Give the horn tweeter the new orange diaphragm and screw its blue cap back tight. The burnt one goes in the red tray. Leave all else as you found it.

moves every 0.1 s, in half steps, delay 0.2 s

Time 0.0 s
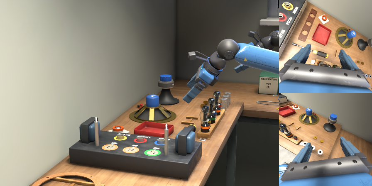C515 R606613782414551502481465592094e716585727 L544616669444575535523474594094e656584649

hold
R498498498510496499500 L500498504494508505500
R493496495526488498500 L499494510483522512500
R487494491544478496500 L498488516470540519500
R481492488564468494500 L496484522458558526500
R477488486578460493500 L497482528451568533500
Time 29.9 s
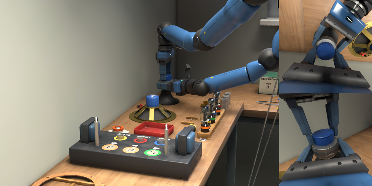C515 R528638798431509572573500569078e639599739 L530631795500600501468500405055e567574724

L504498500500392500500
L504498500500392500500
L504498500500392498500
L504498500500392498500
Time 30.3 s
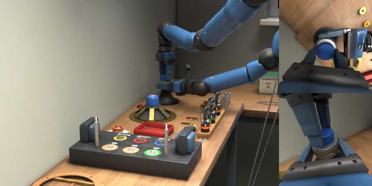C515 R528638798432509572573500569078e639599739 L530631795500600500548501412055e567574724

L504498500500390500500
L504498502500394500500
L502498502500408498500
L502496500500426500500
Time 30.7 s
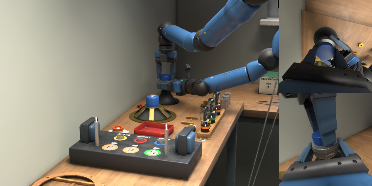C515 R528638798431509572573500569078e639599739 L530631795499600500597501477055e568574724

L502494500500456500500
L502494500
L502494500
L500496500500500500500
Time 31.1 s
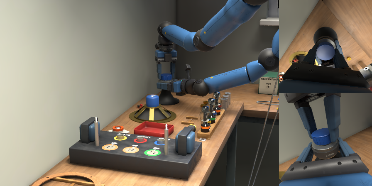C515 R528638798431509572573500569078e638599739 L530630795500600500598500522055e567574724

hold
hold
L500482498
R502500500500500500516 L499466494
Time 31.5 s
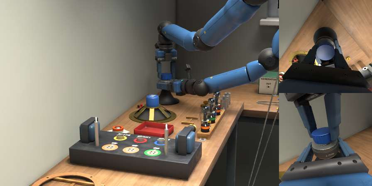C515 R528638798431509572573500569078e638598739 L530630795500600500598500522055e567574724

L490466477503496506500
L478476456505492512500
L466484435507488515500
L456486422510484517500
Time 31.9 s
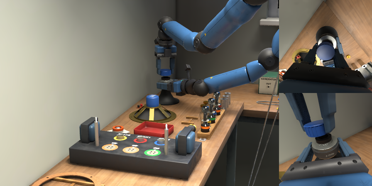C515 R528638798431508572573500569078e638598739 L529624792497600502597503524055e568576722

R500500498 L454488414512484519500
R500498500498500498500 L453488412512484521500
R502496500495500494500 L453486412512482521500
R504494500491500491500 L454486414514484521500
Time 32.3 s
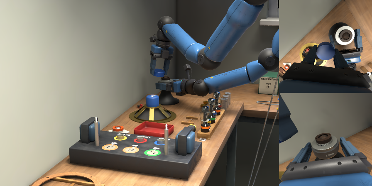C515 R528638798431509572573500569094e638598739 L519621774483598509593513535055e570590708

R502488498485500487500 L454486416514484519500
R504484498480500484500 L456486420514484517500
R504482496478500478500 L456486418514486519500
R504482496476500476500 L454486416516486519500
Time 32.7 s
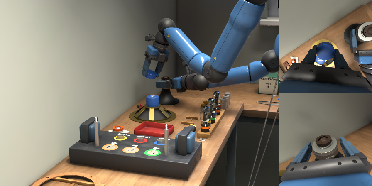C515 R528636798433521571573501569094e642600738 L509618755467593516584522549055e574600693

R503482494474500476500 L454486414516486519500
R505482491473500474500 L453486412518486518500
R503482492475498474500 L454484414518486518500
R503482494476498478464 L454484416518486516500
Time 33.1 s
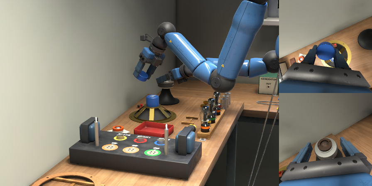C515 R529632797439545565573501568094e643601739 L499615736452585523575526560055e578606680

R498488502482500484500 L461486425515488515500
R493494509489500489500 L468488437513490513500
R493498509 L476492454511492511500
L483494467509494507500
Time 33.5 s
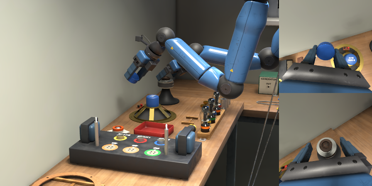C515 R529629796446563556572500569085e638598741 L490612718440575528566526571055e584609669

R500500500 L492496483
L497496494
hold
hold
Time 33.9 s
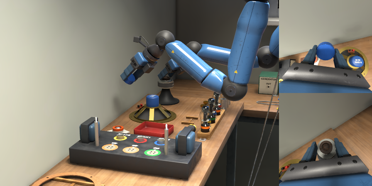C515 R529629797447564555572500569058e636597742 L487611712436571530562525574055e587610666

hold
hold
R500500500500500500478
hold
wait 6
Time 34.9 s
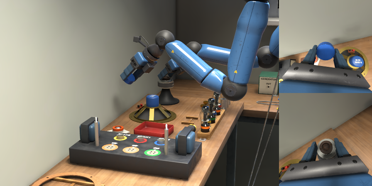C515 R529629797447564555572500569058e636597742 L487610712436571530562525574055e586610666

hold
hold
R502498500500500500493
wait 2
R502484498 L500484500
